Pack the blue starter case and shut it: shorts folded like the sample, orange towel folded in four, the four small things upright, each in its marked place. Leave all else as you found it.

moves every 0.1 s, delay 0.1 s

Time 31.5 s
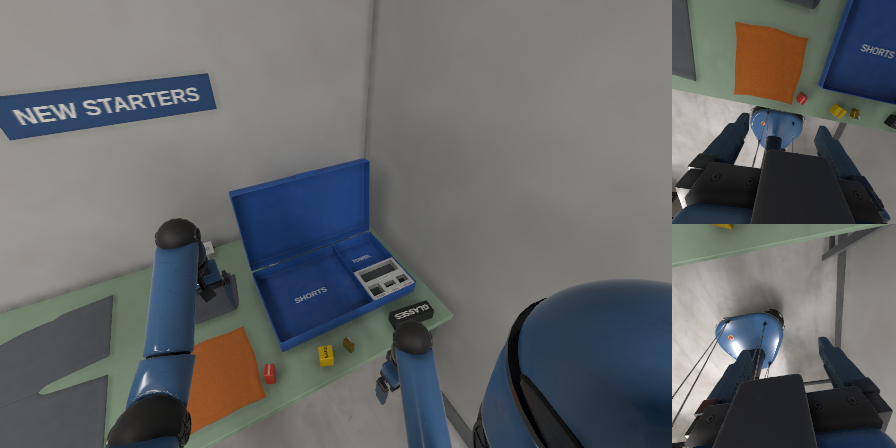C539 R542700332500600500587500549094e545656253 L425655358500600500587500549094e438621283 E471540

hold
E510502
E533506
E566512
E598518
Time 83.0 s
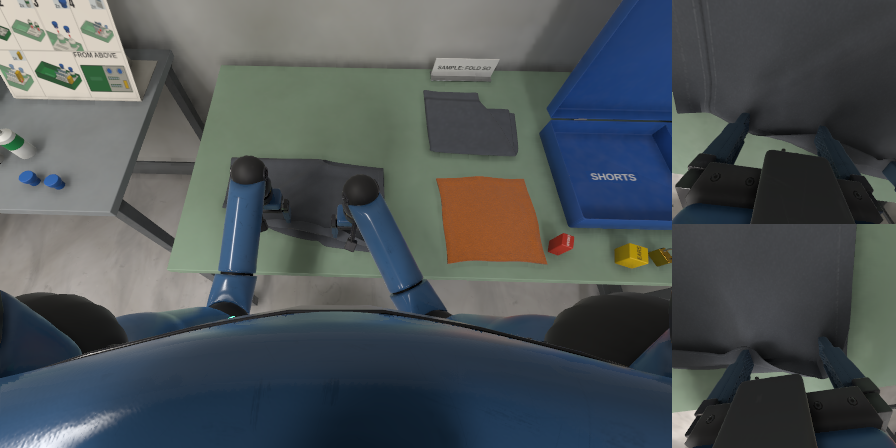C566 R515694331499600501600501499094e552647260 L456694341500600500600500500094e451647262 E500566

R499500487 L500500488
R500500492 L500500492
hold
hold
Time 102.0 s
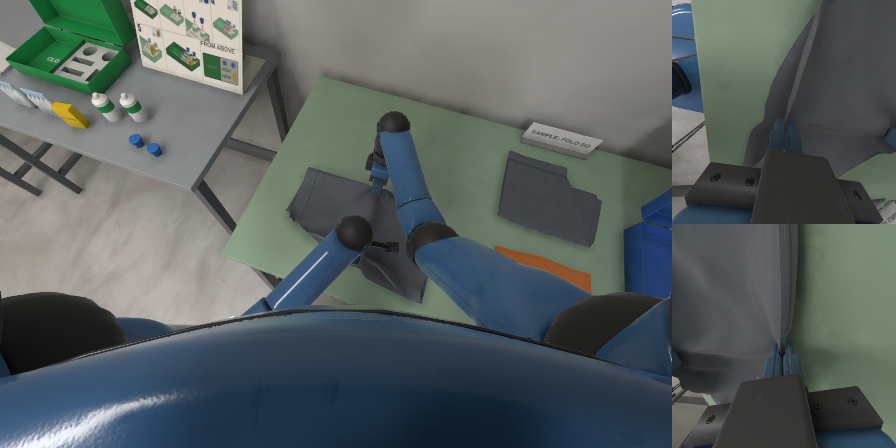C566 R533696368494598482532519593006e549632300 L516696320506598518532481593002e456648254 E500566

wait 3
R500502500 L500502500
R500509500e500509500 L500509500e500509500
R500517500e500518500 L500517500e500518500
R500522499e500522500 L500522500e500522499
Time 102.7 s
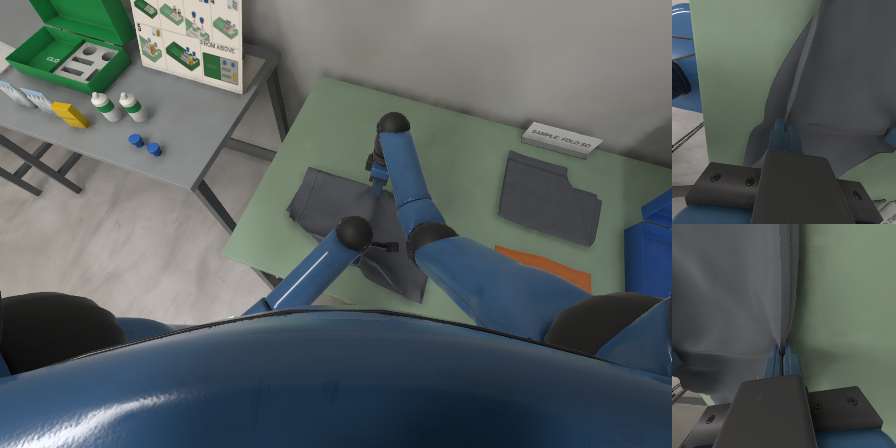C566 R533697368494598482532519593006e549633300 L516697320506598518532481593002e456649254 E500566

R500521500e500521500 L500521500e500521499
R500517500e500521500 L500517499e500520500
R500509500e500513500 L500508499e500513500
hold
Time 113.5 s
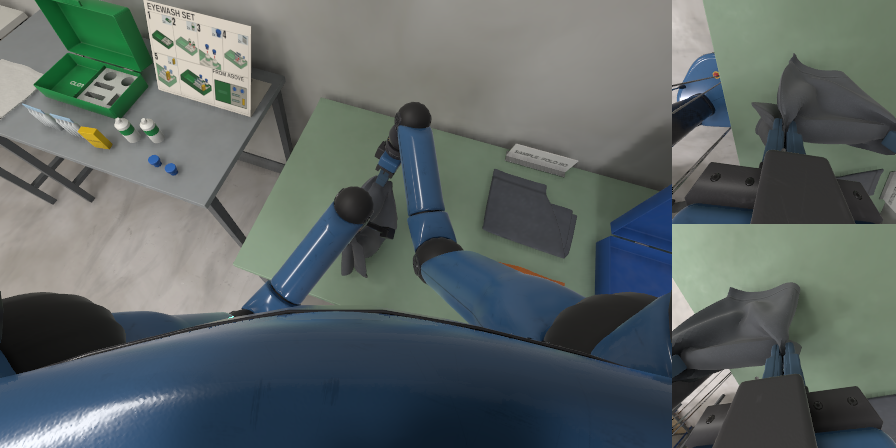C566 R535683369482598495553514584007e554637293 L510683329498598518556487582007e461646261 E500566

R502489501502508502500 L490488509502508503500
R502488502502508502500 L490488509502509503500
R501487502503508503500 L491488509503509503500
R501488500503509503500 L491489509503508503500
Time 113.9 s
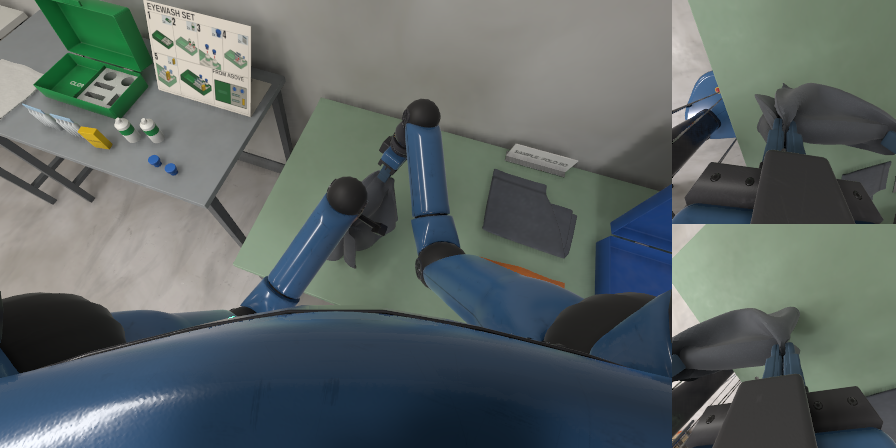C566 R536678369478598500563514577007e555638291 L505678334496598521567487573007e461646262 E500566

R501489500502509502500 L490489509502508503500
R501488500502508502500 L491488509502508503500
R501488501503508502500 L491488509503508503500
R501488500503508502500 L491488510503508502500
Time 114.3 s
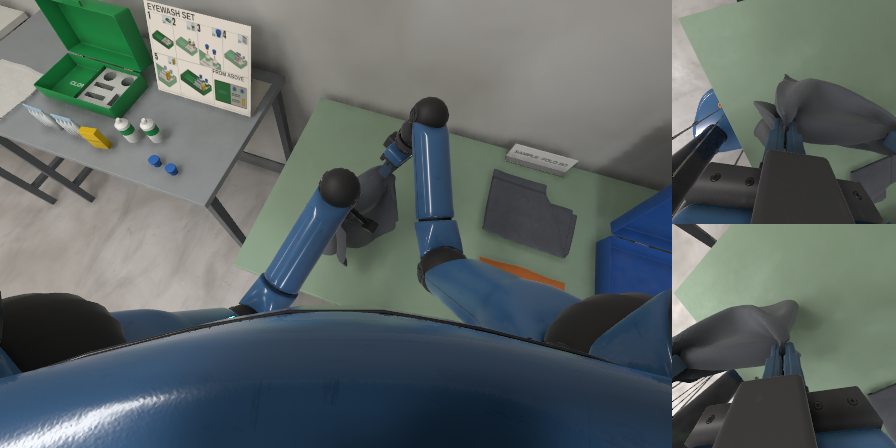C566 R536673370475597507572514568007e555639289 L501673338495597526576487564007e461646263 E500566

R500488500503508502500 L491488510503508502500
R500488500503509502500 L492488510503509503500
R501489500503509502500 L492488511503509503500
R500490500503508502500 L491489512503508502500
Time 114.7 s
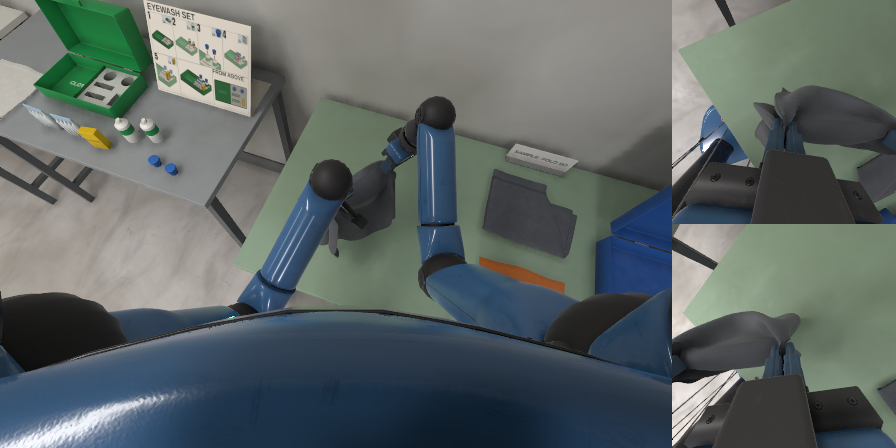C566 R537668370473595515580513559007e556640286 L498668343496595530584487552007e461646265 E500566

R499491501503508502500 L491491513502508501500
R498492501503509501500 L491492513502509501500
R498491501502510501500 L491492514502509502500
R498491501502509501500 L491492514502509502500
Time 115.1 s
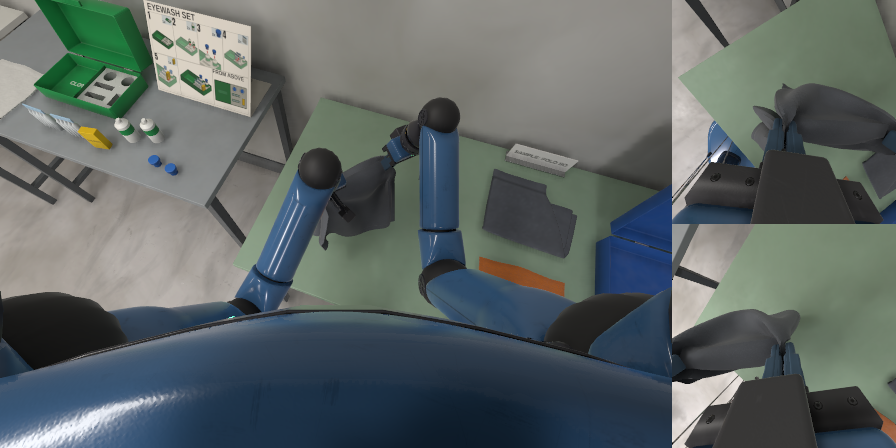C566 R536664370473594522587513548007e556641284 L494664349498594534591487540007e460645267 E500566

R498492501503509500500 L491491514503509501500
R498492500503509500500 L492491514503509501500
R497492500502509501500 L492491514503509501500
R497492501502509501500 L492492514502509501500
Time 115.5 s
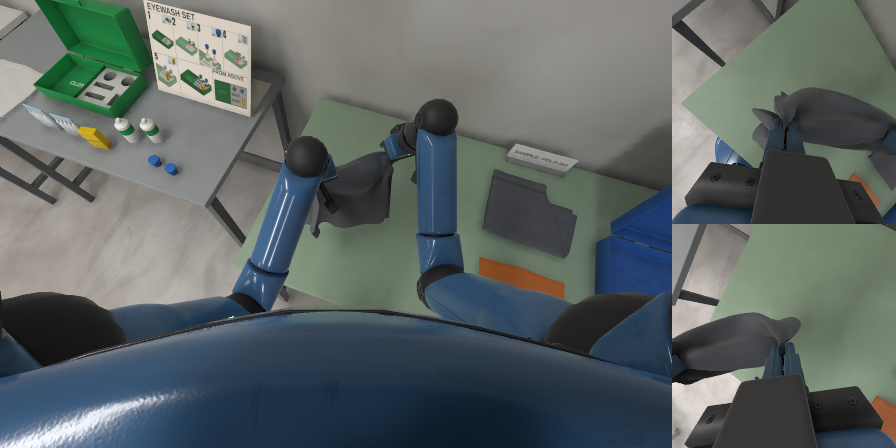C566 R535660370476592529592513536007e555642282 L490660355502593538596487526007e460645270 E500566

R497491501503509500500 L492492515502509501500
R497491500503509500500 L493491515503509501500
R496492500503509500500 L493491515503509501500
R496492500503509500500 L493492514503508500500
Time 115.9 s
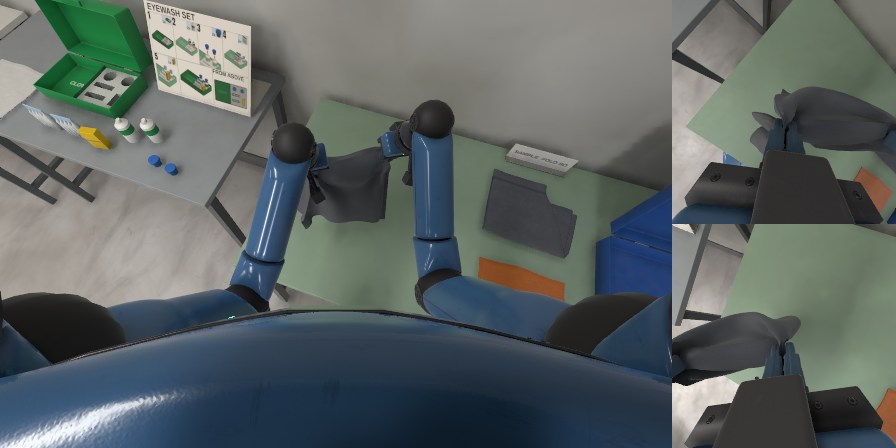C566 R533657371479591536596513523007e554642280 L487657362506591541599488512007e459644274 E500566

R496491500503509501500 L493491514503508500500
R495491500502509500500 L494491515503509501500
R495492500502509500500 L494492514502509501500
R497495500502506500500 L496495509501506500500
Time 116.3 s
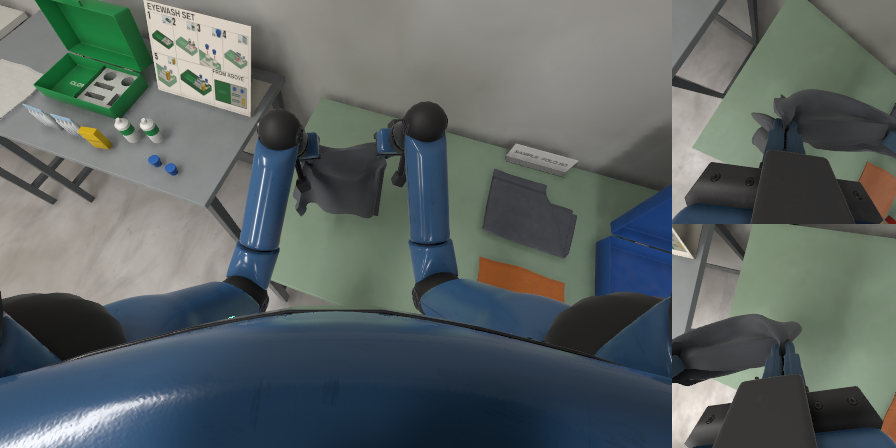C566 R531653371484590542599513510007e552643279 L484654369512590543599488498007e458642279 E500566

hold
hold
L500498499
hold
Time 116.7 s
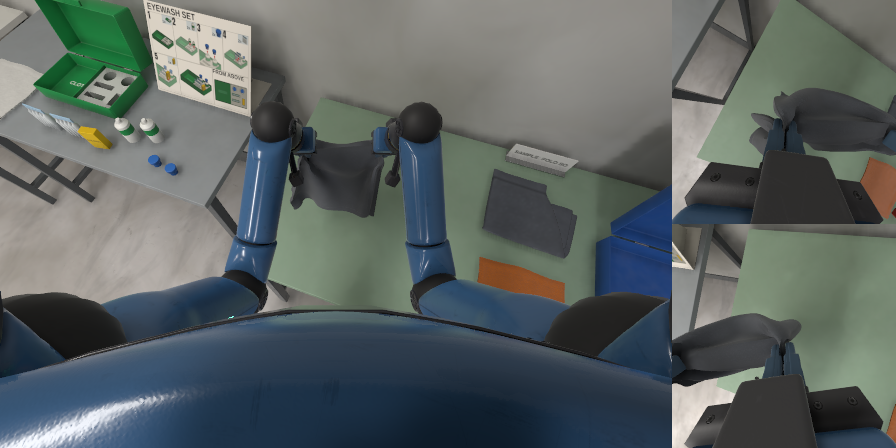C566 R531653371486589543599513507007e552643279 L483653370513589543599488495007e458642279 E500566

hold
hold
hold
hold
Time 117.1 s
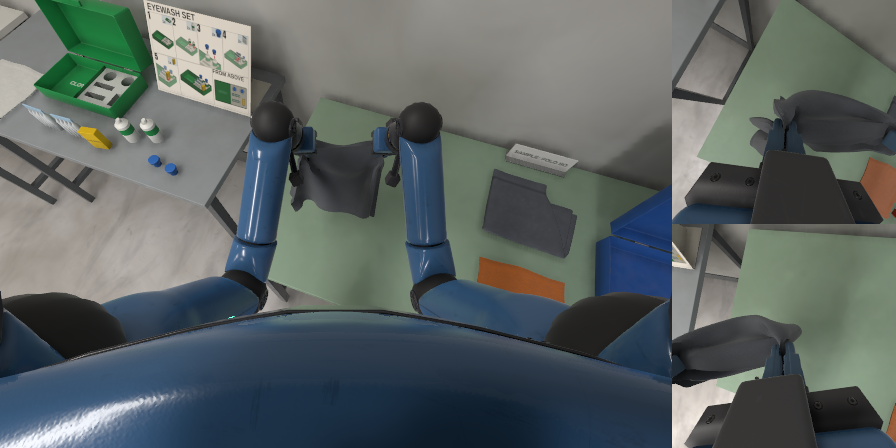C566 R531653371485589543599513507007e552643279 L483653370513589543599488495007e458642279 E500566

hold
hold
hold
hold
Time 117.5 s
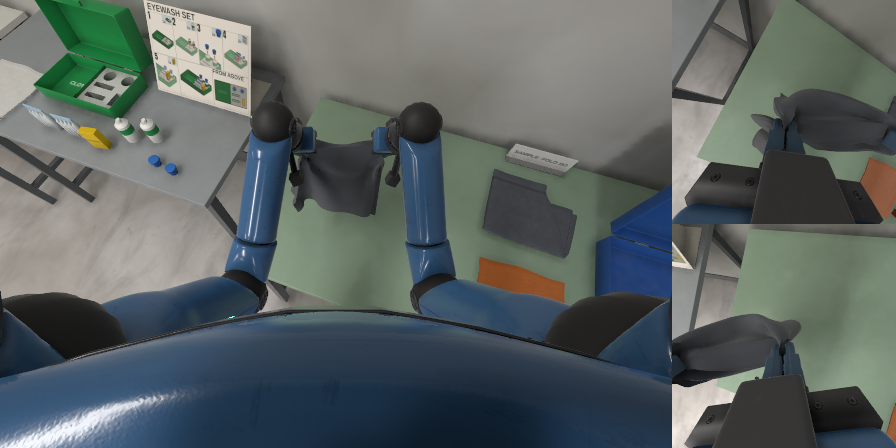C566 R531653371485589543599513507007e552643279 L483653370513589543599488495007e458642279 E500566

B500498500
B499495499
B498492498
B498488497
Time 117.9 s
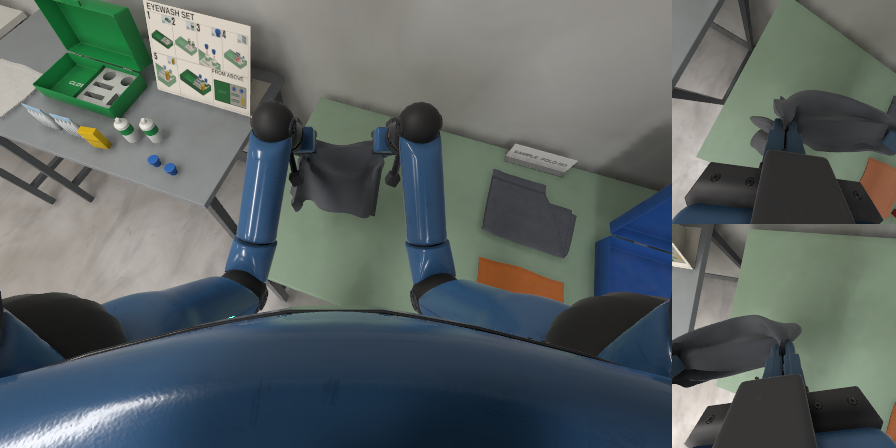C566 R531653371486589543599513507007e553643278 L484653370514589543599487495007e459642279 E500566

B497485496
B497481495
B496478495
B495475494
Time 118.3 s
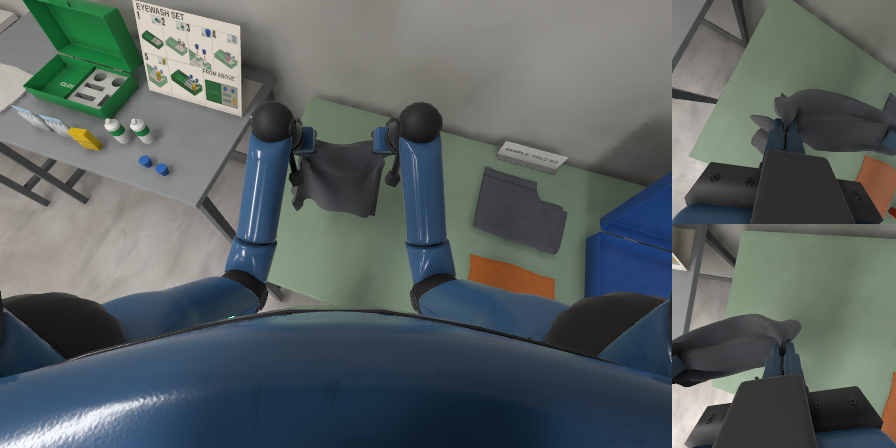C566 R531653371486589543599513507007e554643279 L483653370514589543599488495007e460642279 E500566

B494473493
B494470493
B494467492
B493464491
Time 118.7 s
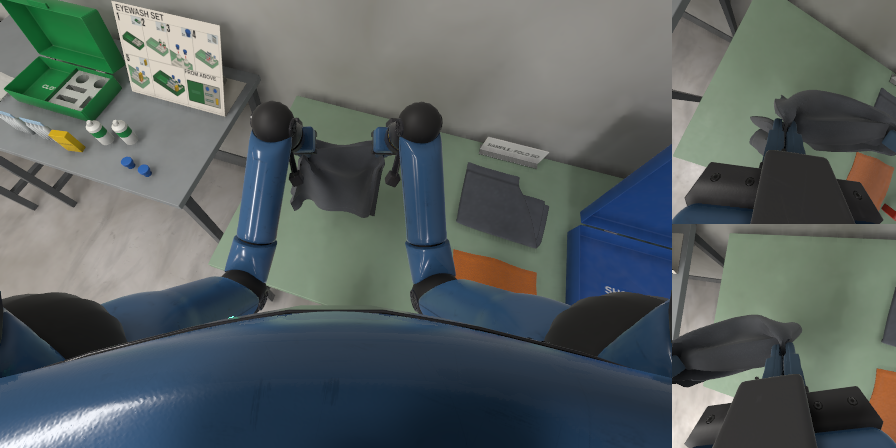C566 R531653371486589543599513507007e554643278 L483653370513589543599488495007e461642279 E500566

B493461490
B492458490
B492457490
B491455489
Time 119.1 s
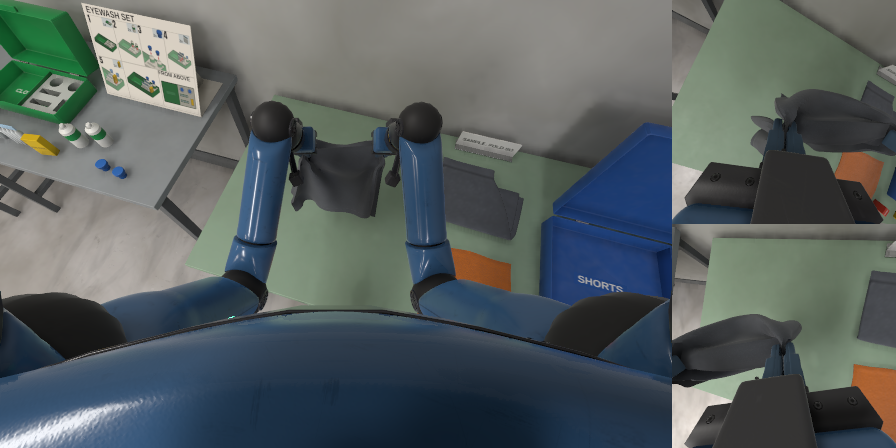C566 R531653371486589543599513507007e555643278 L483653370513589543599488495007e461642279 E500566

B491452488
B490450488
B490449488
B490448487
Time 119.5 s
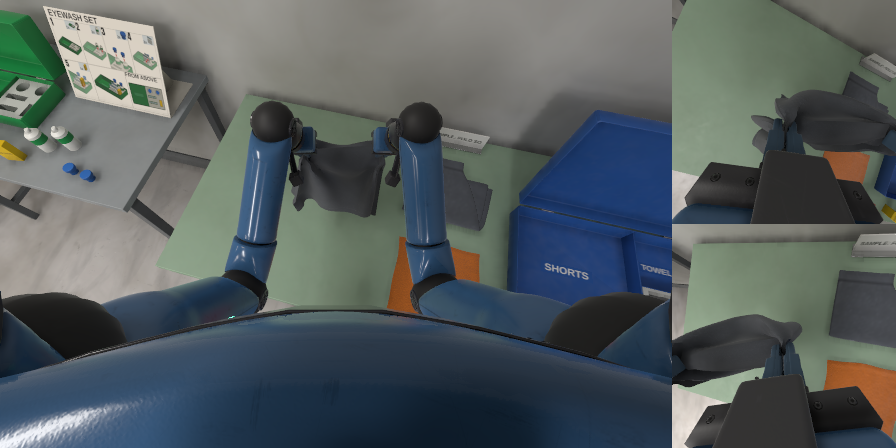C566 R531653371486589543599513507007e555643278 L483653370513589543599488495007e462642279 E500566

B489447487
B489445486
B489444486
B489443486
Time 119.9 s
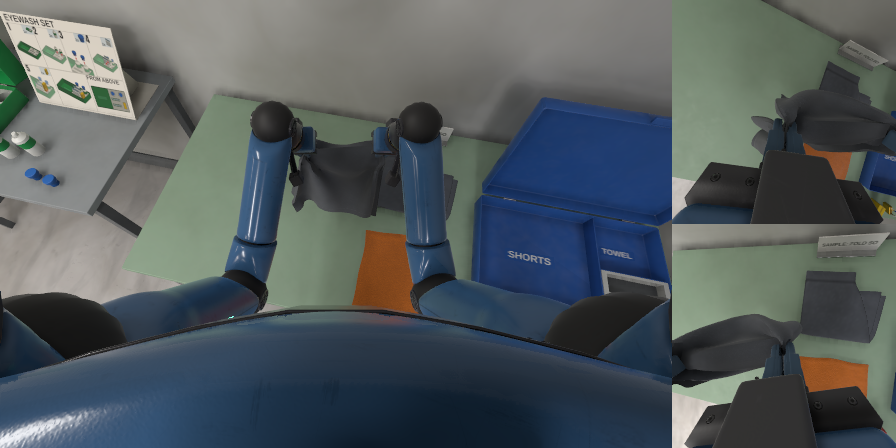C566 R531653371486589543599513507007e556643278 L483653370513589543599488495007e462642279 E500566

B489443487
B489443486
B489443486
B488443486
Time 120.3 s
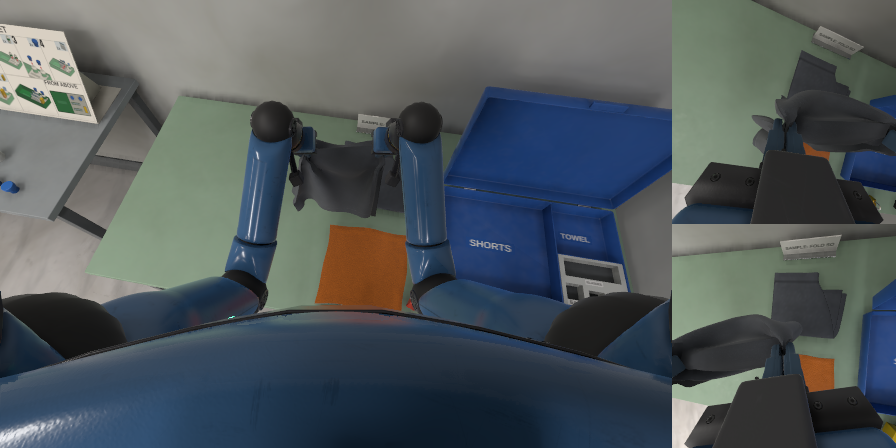C566 R531653371485589543599513507007e555643278 L483653370513589543599488495007e461642279 E500566

B489443486
B489444486
B489445486
B489446487
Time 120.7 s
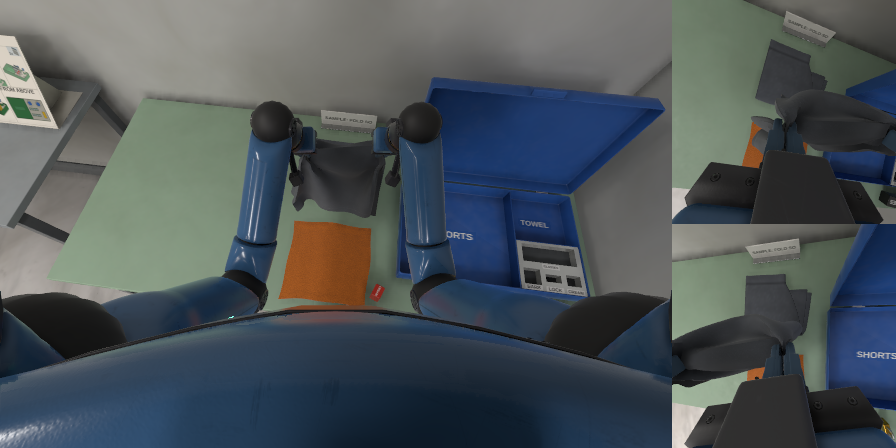C566 R531653371485589543599513507007e555643278 L483653370513589543599488495007e461642279 E500566

B490446487
B490447487
B490449487
B490451488
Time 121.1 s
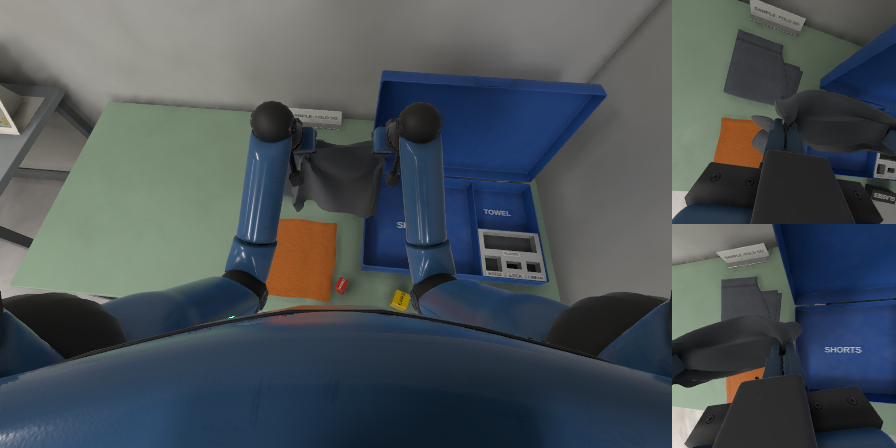C566 R531653371485589543599513507007e555643278 L483653370513589543599488495007e461642279 E500566

B491453489
B491455489
B491457489
B492459490
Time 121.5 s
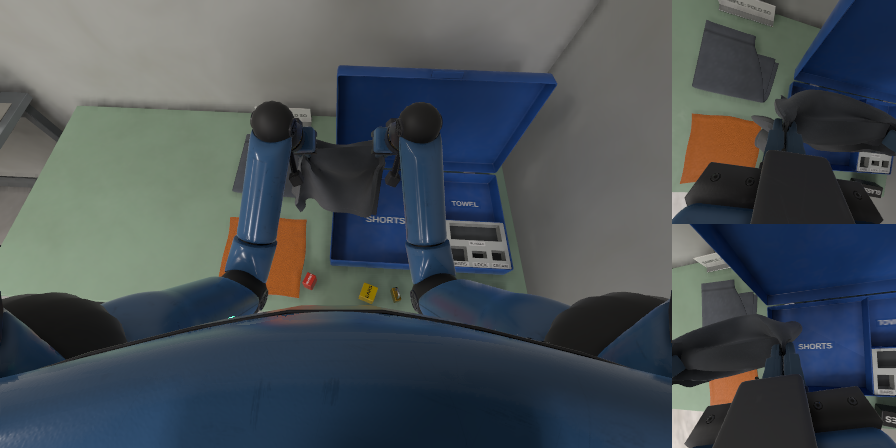C566 R531653371485589543599513507007e554643278 L483653370513589543599488495007e460642279 E500566

B493462491
B493464491
B494467492
B495470493
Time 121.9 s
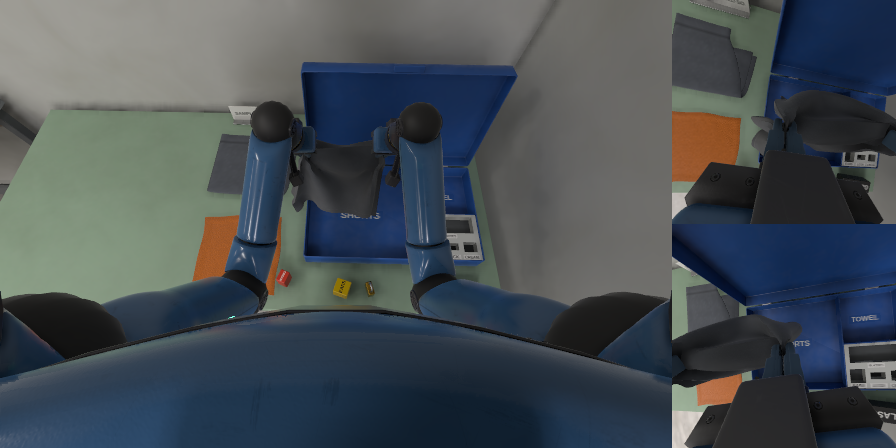C566 R530653371485589543599513507007e553643278 L483653370513589543599488495007e460642279 E500566

B495473494
B495476494
B496479495
B497483495
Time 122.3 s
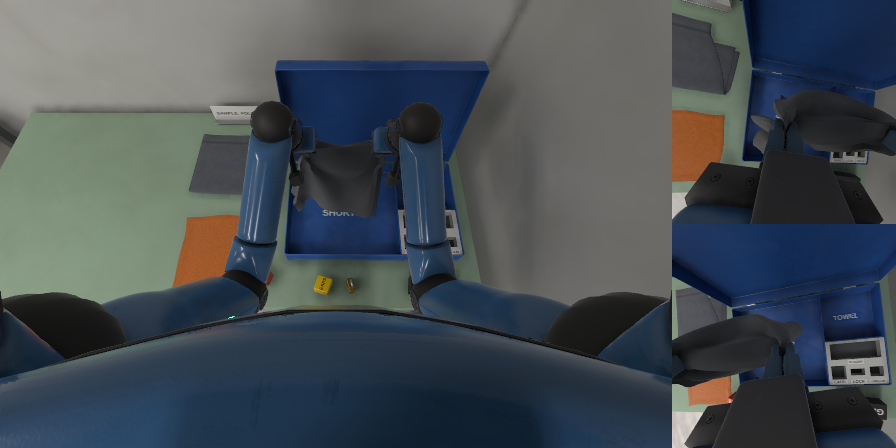C566 R530653371485589543599513507007e553643279 L483653370513589543599488495007e459642279 E500566

B497486496
B498489497
B499492499
B499496499
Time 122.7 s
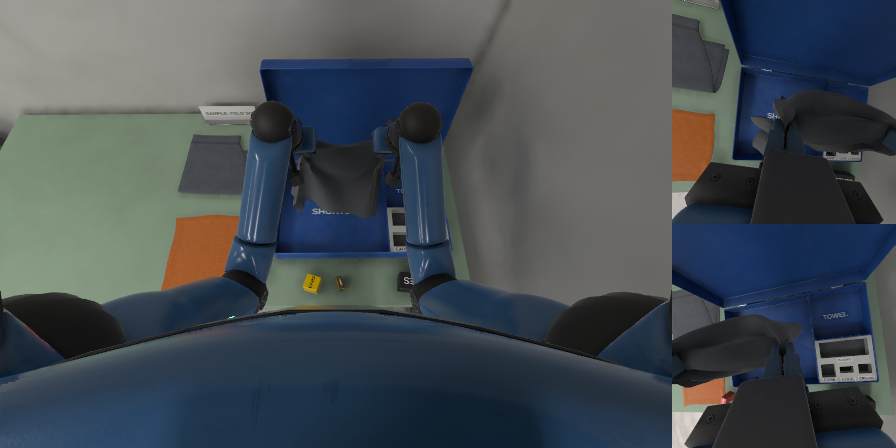C566 R530653371485589543599513507007e552643279 L483653370513589543599488495007e458642279 E500566

hold
hold
hold
hold
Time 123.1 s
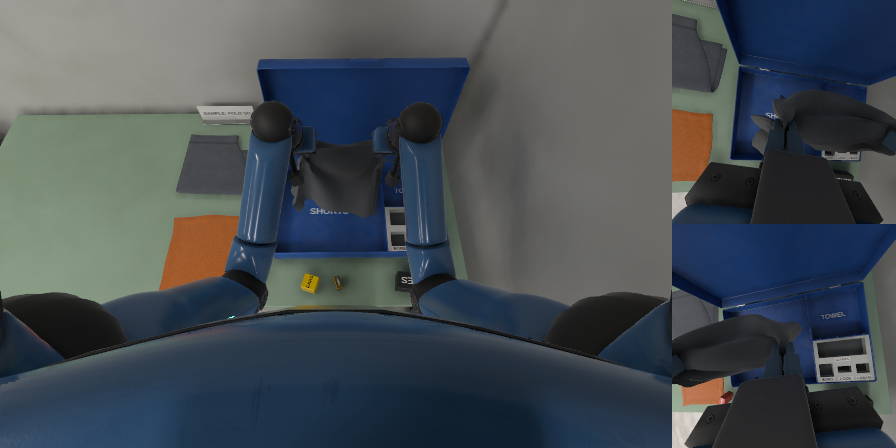C566 R531653371485589543599513507007e552643279 L483653370513589543599488495007e458642279 E500566

hold
hold
hold
hold
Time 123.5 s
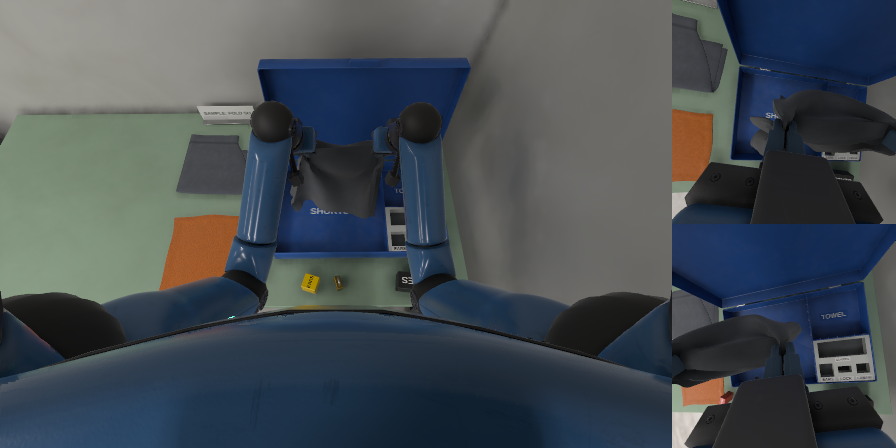C566 R531653371485589543599513507007e552643279 L483653370513589543599488495007e458642279 E500566

hold
hold
hold
hold
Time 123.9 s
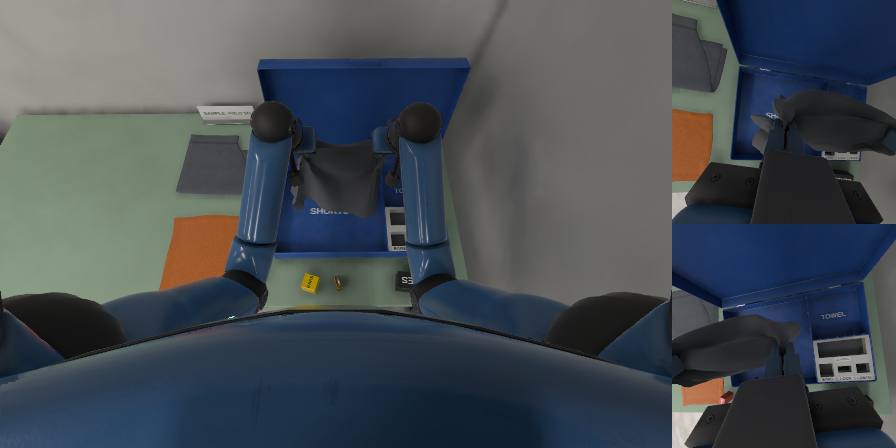C566 R531653371485589543599513507007e552643279 L483653370513589543599488495007e458642279 E500566

hold
hold
hold
hold
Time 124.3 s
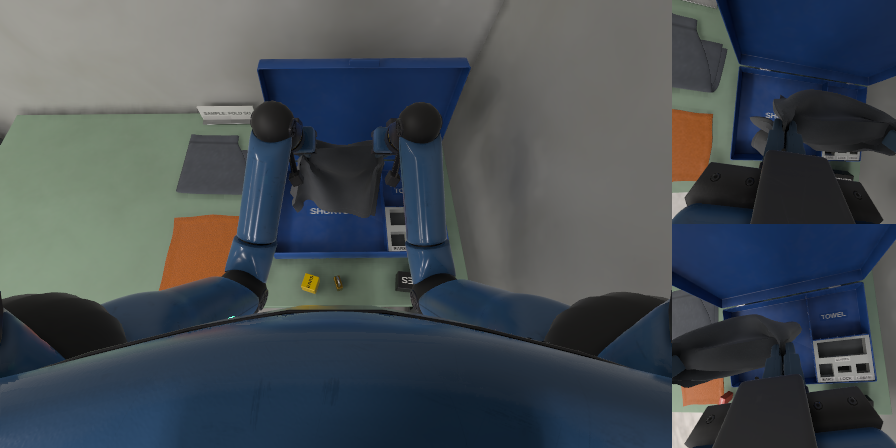C566 R531653371485589543599513507007e552643279 L483653370513589543599488495007e458642279 E500566

hold
hold
hold
hold
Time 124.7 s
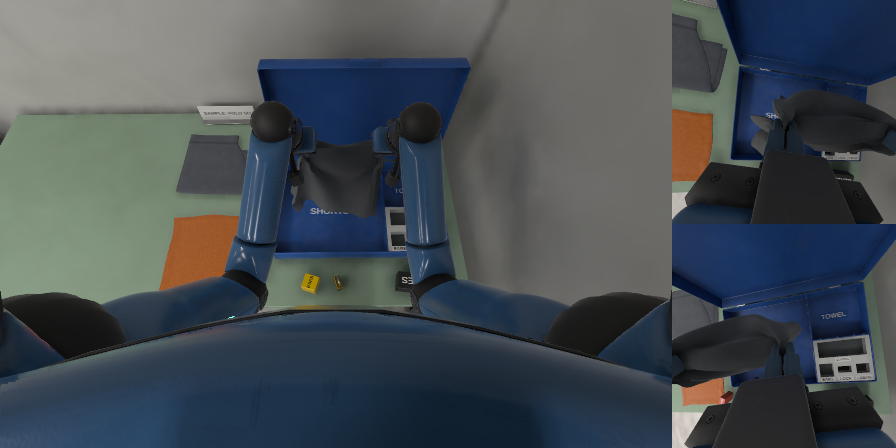C566 R531653371485589543599513507007e552643279 L483653370513589543599488495007e458642279 E500566

hold
hold
hold
hold
hold
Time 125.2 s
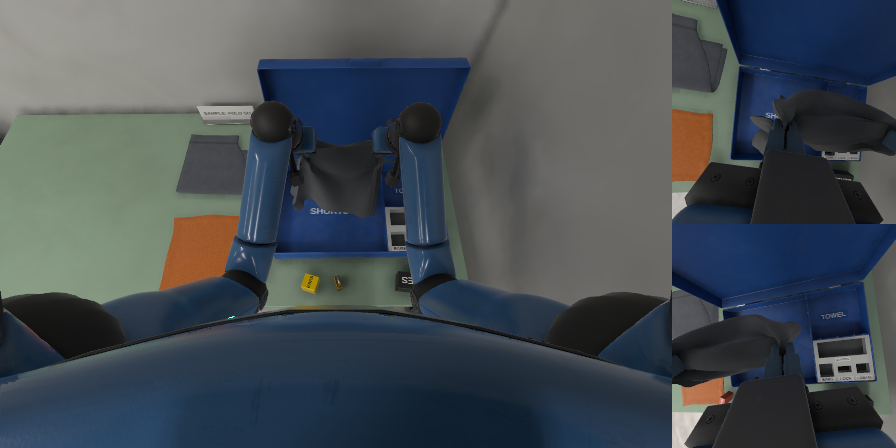C566 R531653371485589543599513507007e552643279 L483653370513589543599488495007e458642279 E500566

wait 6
R500503510503500500500 L499503510504500500500
R499507521507500500500 L499507521507499500500
R499508525508500499500 L499508525508499500500
R500508525508500499500 L498508526509500500500
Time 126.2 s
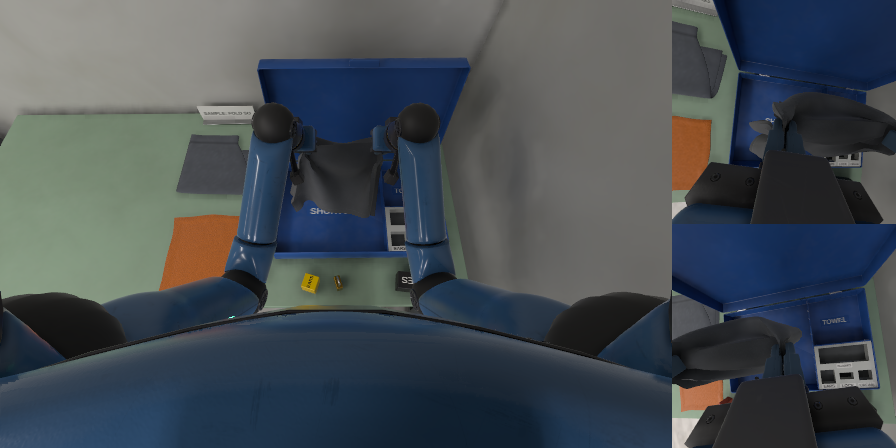C566 R530655377485586549599513508007e552643280 L483655376513586549599488495007e458642280 E500566

R500507525509500500500 L498508525509500500500
R500507524509500500500 L499507524508500500500
R500507524509500500500 L499506525508500500500
R500508524508500500500 L499508524509500500500
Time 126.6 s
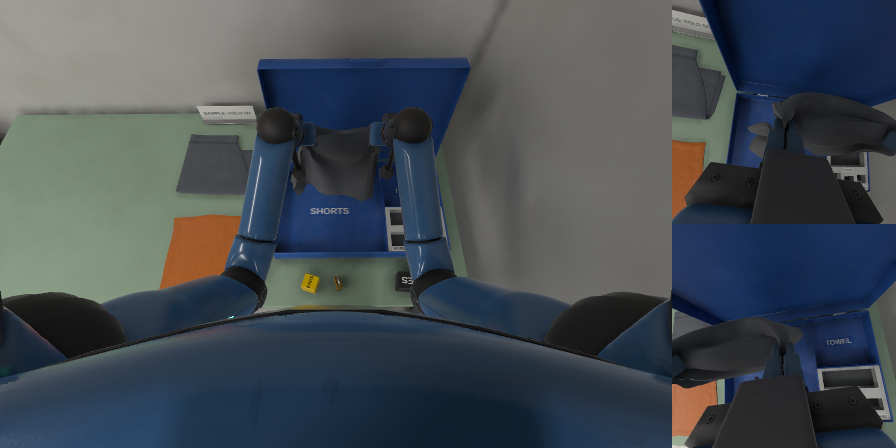C566 R530659388485580559599511509007e552642281 L482659387513580559599489493007e458641281 E500566

R500512521507500500500 L499512521508500500500
R500517518506500500500 L499517518506500500500
R501519517505500500500 L499519517505500501500
R501518516505500499500 L499519516505500501500
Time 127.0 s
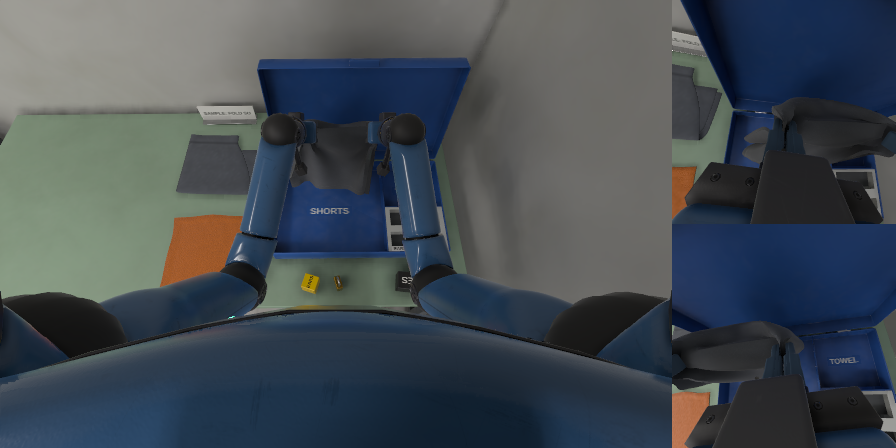C566 R529665397485574566599511511007e552641282 L482665397513574566599490492007e458641282 E500566

R501519516505500499500 L500518516505500500500
R500519516505500500500 L500518516505500500500
R500518516505501500500 L499518517505500500500
R500517515505501500500 L499517516505500500500
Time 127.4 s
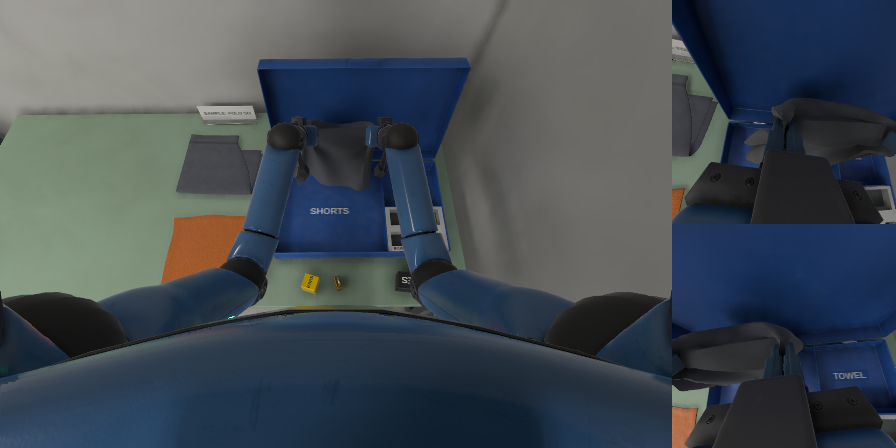C566 R529674405485569571599510511007e551640285 L482674404513569571599491491007e458640285 E500566

R500510509 L500510509
R501503503502500500500
L500499499
hold
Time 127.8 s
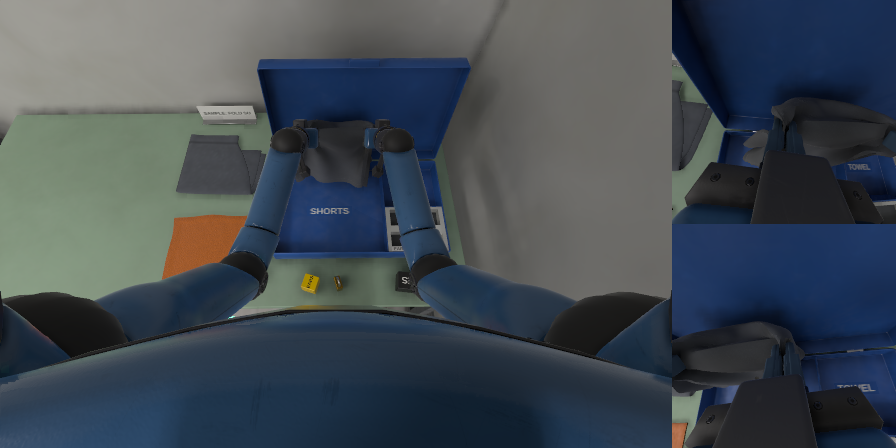C566 R529678408485566573599509511007e551640286 L482678407513567573599491491007e458639286 E500566

hold
hold
hold
hold
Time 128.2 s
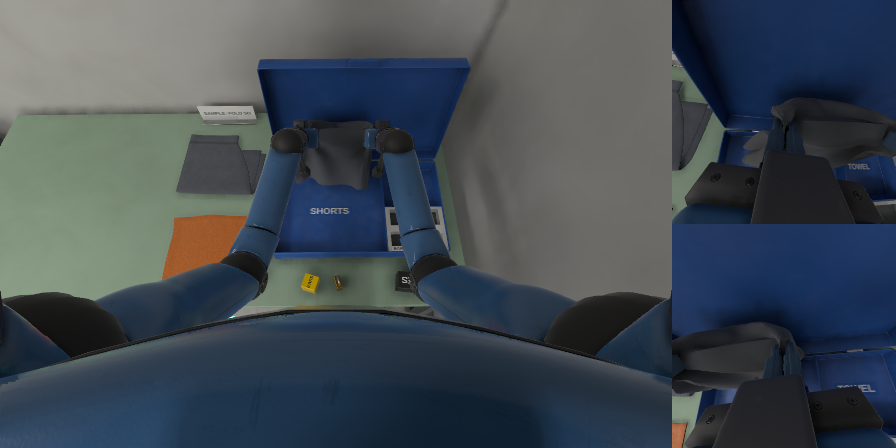C566 R529678408485566574599509511007e551640286 L482678408513567573599491491007e458639286 E500566

R500499499
hold
hold
hold
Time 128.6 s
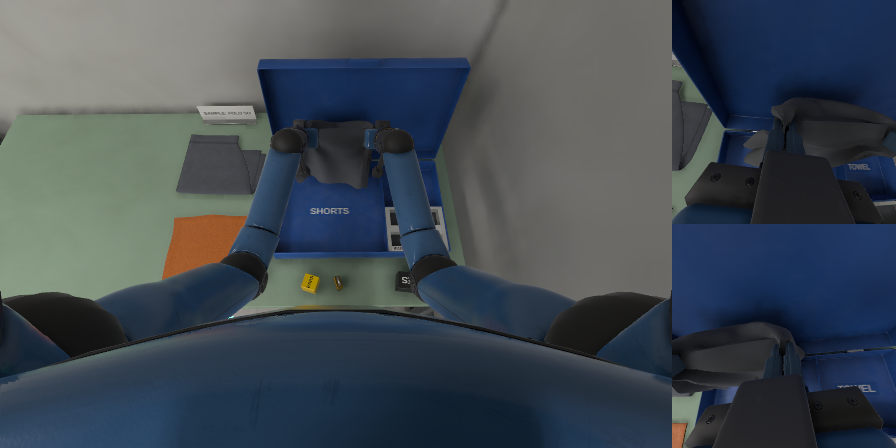C566 R529678408485566574599509511007e551640286 L482678408513567573599491491007e458639286 E500566

hold
hold
hold
hold
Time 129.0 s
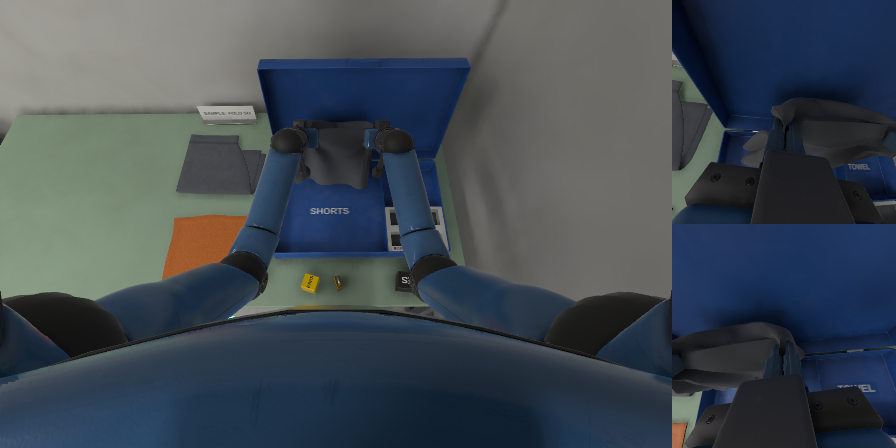C566 R529678408485566574599509511007e551640286 L482678407513567573599491491007e458639286 E500566

hold
hold
hold
hold
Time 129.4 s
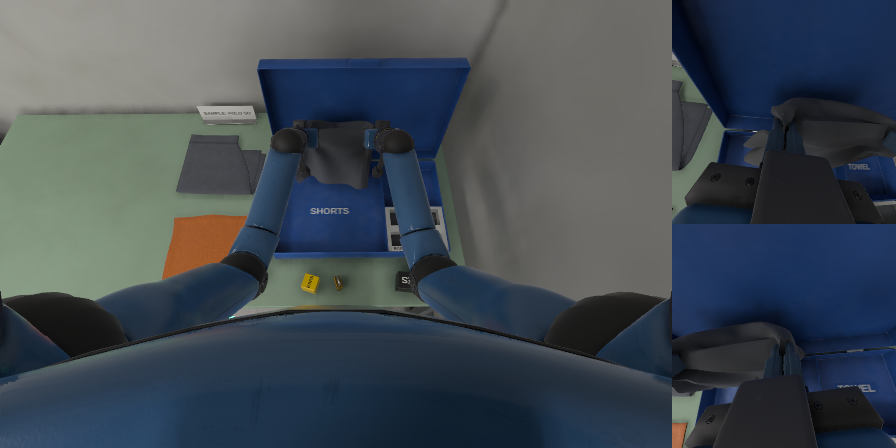C566 R529678408485566574599509511007e551640286 L482678408513567573599491491007e458639286 E500566

hold
hold
hold
hold
hold
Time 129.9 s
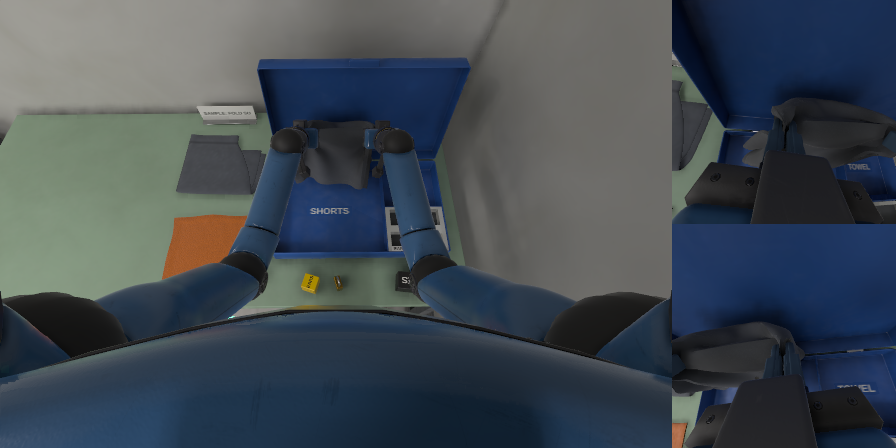C566 R529678408485566574599509511007e551640286 L482678408513567573599491491007e458639286 E500566

hold
hold
hold
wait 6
R501504495 L500504495
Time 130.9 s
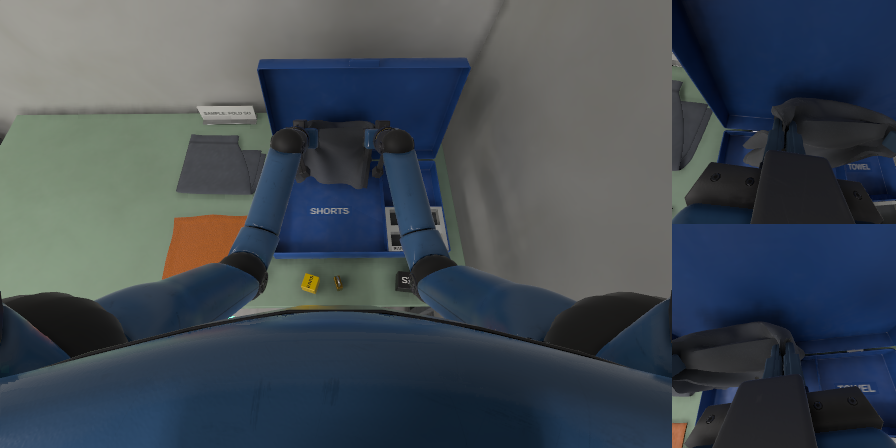C566 R529678408485566574599509511007e551640286 L482678408513567573599491491007e458639286 E500566

R501508490 L500508490
R500510488 L500509488
R500509488 L499509488
R501509488 L499510488
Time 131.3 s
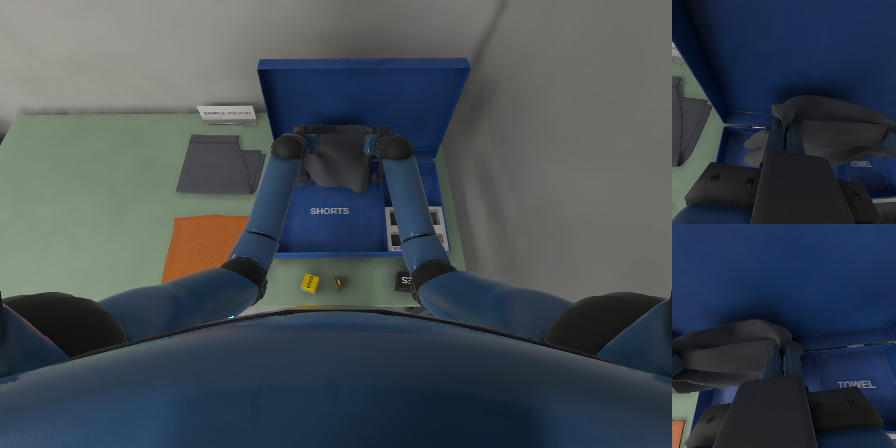C566 R529682404485566574599510511007e552642281 L482682404513567573599491491007e457641282 E500566

R501509488 L500509488
R501507486 L500507485
R501505482 L500504483
R500503481 L500503481
